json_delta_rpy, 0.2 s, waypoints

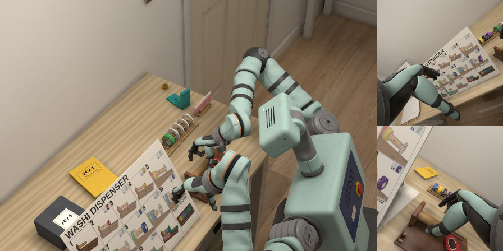R 495 -8 115, 7 29 -95, 96 -29 -2, 36, tips 13 6 105, 13 72 106, 5 36 62. L 404 300 317, 0 0 -100, -100 0 0, 81, tips 13 10 103, 18 -89 104, 3 -90 105. Base. Camera 92 1209 1533, 24 -67 -70, -95 -32 -1

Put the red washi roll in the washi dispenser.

{"right": {"position": {"x": -4.2, "y": -15.4, "z": 6.1}, "rotation": {"roll": -6.8, "pitch": 3.9, "yaw": -2.2}, "grip": 0.45, "thumb": {"thumb_x": 0.1, "thumb_y": -0.6, "thumb_z": 0.0}, "index": {"index_x": 0.0, "index_y": -0.2, "index_z": 0.0}, "middle": {"middle_x": 0.0, "middle_y": 0.0, "middle_z": 0.9}}, "left": {"position": {"x": 0.4, "y": 0.2, "z": -0.3}}, "base": {"forward": 0.1, "left": 0.2, "turn_left": 0.0}}
